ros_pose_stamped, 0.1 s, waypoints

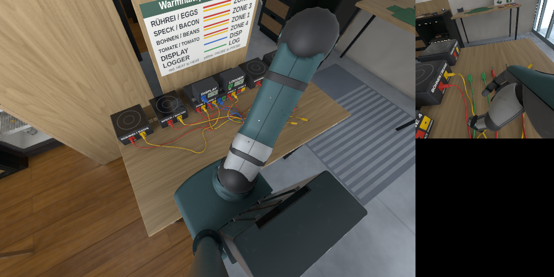R 352 -433 922, 72 -12 -68, -34 -92 -20, 30, tips 15 15 125, 15 76 126, 6 44 74. Base. Head -31 62. Camera -5 140 1579, 40 -24 -88, -51 -86 0
pose: {position: {x: 0.3519, y: -0.4330, z: 0.9222}, orientation: {x: -0.895, y: 0.199, z: -0.398, w: 0.022}}
gripper: {position: 0.0299}
thumb: {thumb_x: 0.0155, thumb_y: 0.0150, thumb_z: 0.1249}
index: {index_x: 0.0155, index_y: 0.0762, index_z: 0.1258}
middle: {middle_x: 0.0064, middle_y: 0.0436, middle_z: 0.0741}
base: {forward: 0.0000, left: 0.0000, turn_left: 0.000}
head: {pan: -0.538, tilt: 1.082}

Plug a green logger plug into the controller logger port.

pose: {position: {x: 0.3304, y: -0.4839, z: 0.9198}, orientation: {x: -0.876, y: 0.211, z: -0.433, w: -0.035}}
gripper: {position: 0.0227}
thumb: {thumb_x: 0.0155, thumb_y: 0.0181, thumb_z: 0.1244}
index: {index_x: 0.0155, index_y: 0.0700, index_z: 0.1248}
middle: {middle_x: 0.0063, middle_y: 0.0431, middle_z: 0.0740}
base: {forward: 0.0010, left: 0.0000, turn_left: -0.001}
head: {pan: -0.536, tilt: 1.082}
